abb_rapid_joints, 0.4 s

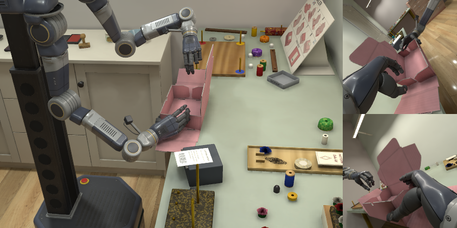R joints 6 4 14 57 109 -77 -61, 463 -96 62, 14 98 -13, 88 -7 47, 96, tips 17 -14 122, 21 100 126, 5 102 126, -7 99 121, -27 97 106. L joints 22 30 -12 79 60 -99 -82, 505 145 125, 15 -25 -96, -9 96 -26, 35, tips 15 -21 125, 24 -70 125, 6 -72 126, -10 -40 66, -22 -39 59. Torso joints 650. Base. Camera 702 -1519 978, -14 83 -54, 99 14 -4
T_ROB_R: MoveAbsJ [5.6,4.2,14.0,56.9,109.1,-76.5,-60.6], vmax, fine, tool0;
T_ROB_R: g_MoveTo 96.0;
T_ROB_R: Set_thumb [16.6,-13.7,121.6];
T_ROB_R: Set_index [20.7,100.2,125.9];
T_ROB_R: Set_middle [4.9,102.3,125.6];
T_ROB_R: Set_ring [-7.1,98.8,121.3];
T_ROB_R: Set_little [-26.6,97.3,105.9];
T_ROB_L: MoveAbsJ [21.7,30.3,-11.9,78.8,59.7,-98.5,-82.4], vmax, fine, tool0;
T_ROB_L: g_MoveTo 35.0;
T_ROB_L: Set_thumb [14.9,-21.4,124.6];
T_ROB_L: Set_index [24.0,-70.4,125.3];
T_ROB_L: Set_middle [6.1,-72.5,125.8];
T_ROB_L: Set_ring [-9.6,-40.0,65.6];
T_ROB_L: Set_little [-21.6,-39.2,59.1];
Set_torso [649.8];
Set_base [0.0,0.0,0.0];

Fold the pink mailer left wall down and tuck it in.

T_ROB_R: MoveAbsJ [5.6,4.6,13.9,56.0,108.6,-75.9,-59.6], vmax, fine, tool0;
T_ROB_R: Set_thumb [15.5,-15.8,121.4];
T_ROB_R: Set_index [20.6,100.8,126.3];
T_ROB_R: Set_middle [4.0,101.8,125.6];
T_ROB_R: Set_ring [-12.8,97.5,121.1];
T_ROB_R: Set_little [-27.9,98.3,106.0];
T_ROB_L: MoveAbsJ [32.0,31.5,-5.8,69.4,64.7,-101.9,-97.7], vmax, fine, tool0;
T_ROB_L: g_MoveTo 29.6;
T_ROB_L: Set_thumb [14.5,-23.5,124.6];
T_ROB_L: Set_index [23.3,-70.2,126.0];
T_ROB_L: Set_middle [6.1,-69.7,125.7];
T_ROB_L: Set_ring [-9.6,-40.2,66.3];
T_ROB_L: Set_little [-20.6,-39.2,59.1];
